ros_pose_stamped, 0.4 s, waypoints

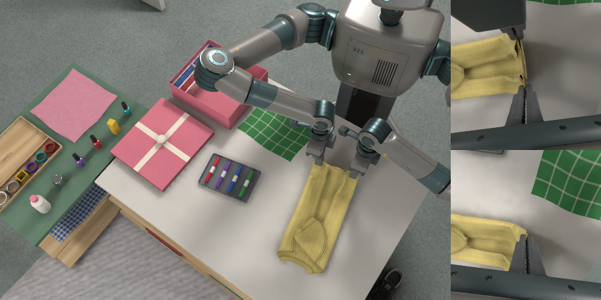R 430 -56 80, 6 9 -99, -100 2 -6, 3. L 431 64 80, 6 -5 -100, -100 2 -6, 4. Base. Camera 1136 56 1527, -38 -26 -89, -42 90 -8
right_pose: {position: {x: 0.4296, y: -0.0563, z: 0.0798}, orientation: {x: -0.701, y: 0.712, z: 0.010, w: 0.051}}
right_gripper: {position: 0.0033}
left_pose: {position: {x: 0.4307, y: 0.0639, z: 0.0800}, orientation: {x: -0.699, y: 0.714, z: -0.038, w: 0.003}}
left_gripper: {position: 0.0040}
base: {forward: 0.0000, left: 0.0000, turn_left: 0.000}

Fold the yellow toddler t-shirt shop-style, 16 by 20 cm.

right_pose: {position: {x: 0.4636, y: -0.0565, z: 0.1100}, orientation: {x: -0.700, y: 0.713, z: 0.025, w: 0.035}}
right_gripper: {position: 0.0028}
left_pose: {position: {x: 0.4657, y: 0.0637, z: 0.1106}, orientation: {x: -0.699, y: 0.714, z: -0.024, w: -0.016}}
left_gripper: {position: 0.0037}
